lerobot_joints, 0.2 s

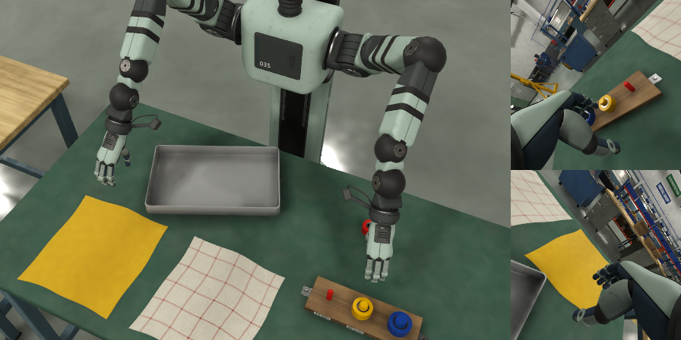R joints 142 10 7 94 11 -10 -9, 612 -231 128, 0 0 -100, 100 -2 0, 59, tips 13 4 104, 18 75 105, 3 75 105, -11 75 102. L joints 143 38 7 90 26 -7 -27, 579 427 105, 0 0 -100, -95 -30 0, 65, tips 13 -1 104, 18 -78 105, 3 -79 105, -11 -77 102. Torso joints 653. Base. Camera 1231 435 1159, -58 -26 -77, -42 91 0
{"right_j1.pos": 142.0, "right_j2.pos": 10.5, "right_j3.pos": 7.1, "right_j4.pos": 94.0, "right_j5.pos": 10.6, "right_j6.pos": -10.3, "right_j7.pos": -9.2, "right_grip.pos": 73, "right_thumb_x.pos": 12.5, "right_thumb_y.pos": 3.7, "right_thumb_z.pos": 104.4, "right_index_x.pos": 17.5, "right_index_y.pos": 75.0, "right_index_z.pos": 105.5, "right_middle_x.pos": 3.0, "right_middle_y.pos": 74.7, "right_middle_z.pos": 105.4, "right_ring_x.pos": -10.7, "right_ring_y.pos": 75.5, "right_ring_z.pos": 102.4, "left_j1.pos": 143.1, "left_j2.pos": 37.7, "left_j3.pos": 6.5, "left_j4.pos": 89.6, "left_j5.pos": 25.7, "left_j6.pos": -7.3, "left_j7.pos": -27.0, "left_grip.pos": 80, "left_thumb_x.pos": 12.5, "left_thumb_y.pos": -1.0, "left_thumb_z.pos": 104.3, "left_index_x.pos": 17.6, "left_index_y.pos": -78.1, "left_index_z.pos": 105.5, "left_middle_x.pos": 3.5, "left_middle_y.pos": -78.7, "left_middle_z.pos": 105.2, "left_ring_x.pos": -11.0, "left_ring_y.pos": -77.2, "left_ring_z.pos": 102.4, "t1.pos": 652.8, "forward.pos": 0.0, "left.pos": 0.0, "turn_left.pos": 0.0}

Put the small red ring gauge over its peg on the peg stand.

{"right_j1.pos": 142.0, "right_j2.pos": 10.5, "right_j3.pos": 7.1, "right_j4.pos": 93.9, "right_j5.pos": 10.6, "right_j6.pos": -10.4, "right_j7.pos": -9.2, "right_grip.pos": 73, "right_thumb_x.pos": 12.5, "right_thumb_y.pos": 2.9, "right_thumb_z.pos": 105.0, "right_index_x.pos": 17.7, "right_index_y.pos": 75.6, "right_index_z.pos": 105.5, "right_middle_x.pos": 3.0, "right_middle_y.pos": 74.5, "right_middle_z.pos": 105.4, "right_ring_x.pos": -10.7, "right_ring_y.pos": 75.4, "right_ring_z.pos": 102.4, "left_j1.pos": 153.2, "left_j2.pos": 42.6, "left_j3.pos": 2.7, "left_j4.pos": 102.6, "left_j5.pos": 27.8, "left_j6.pos": -1.8, "left_j7.pos": -29.8, "left_grip.pos": 79, "left_thumb_x.pos": 12.6, "left_thumb_y.pos": -1.1, "left_thumb_z.pos": 104.4, "left_index_x.pos": 17.6, "left_index_y.pos": -77.5, "left_index_z.pos": 105.5, "left_middle_x.pos": 3.5, "left_middle_y.pos": -77.3, "left_middle_z.pos": 105.1, "left_ring_x.pos": -11.2, "left_ring_y.pos": -77.3, "left_ring_z.pos": 102.1, "t1.pos": 651.9, "forward.pos": -0.1, "left.pos": -0.2, "turn_left.pos": 0.0}
